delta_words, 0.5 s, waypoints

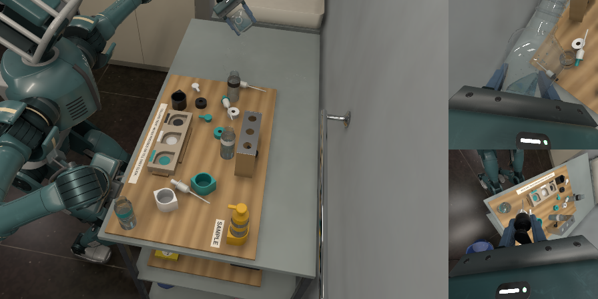R -233 679 459, -5 79 61, 37 -56 75, 29. L 101 730 1173, 64 68 -35, -76 60 -24, 61. Base. Camera 1004, 3 78 63, 100 -3 0

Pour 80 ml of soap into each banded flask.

R right 0 close 29 L down 19 close 10
